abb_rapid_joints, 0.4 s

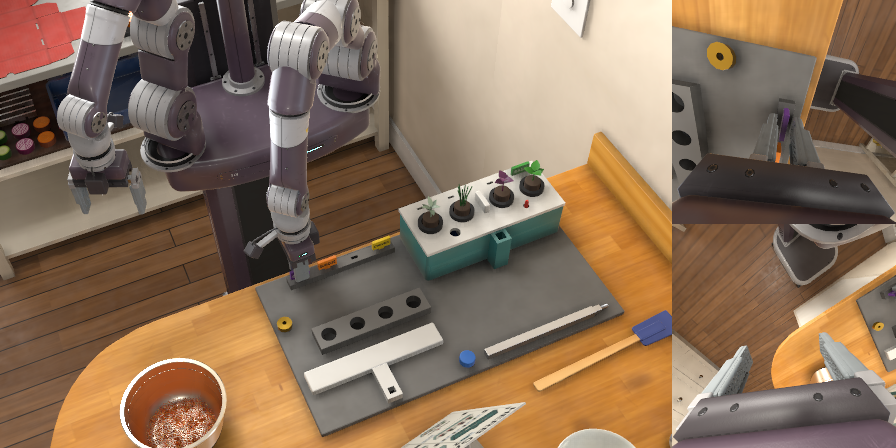R joints 50 -19 15 139 0 44 -25, 182 -335 261, 0 0 -100, 42 91 0, 94. L joints -42 29 32 103 -1 17 133, 315 -36 54, 0 1 -100, -100 0 0, 21. Torso joints 829. Base. Camera 1378 -324 1519, -60 21 -77, 38 92 -5
T_ROB_R: MoveAbsJ [50.0,-18.9,15.4,138.9,-0.1,44.4,-25.2], vmax, fine, tool0;
T_ROB_R: g_MoveTo 94.0;
T_ROB_L: MoveAbsJ [-41.6,28.9,32.0,102.7,-1.5,17.1,133.2], vmax, fine, tool0;
T_ROB_L: g_MoveTo 20.7;
Set_torso [828.8];
Set_base [0.0,0.0,0.0];

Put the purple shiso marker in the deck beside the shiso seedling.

T_ROB_L: MoveAbsJ [-41.5,29.5,32.4,102.4,-1.5,16.2,133.1], vmax, fine, tool0;
Set_base [-0.1,0.0,0.0];
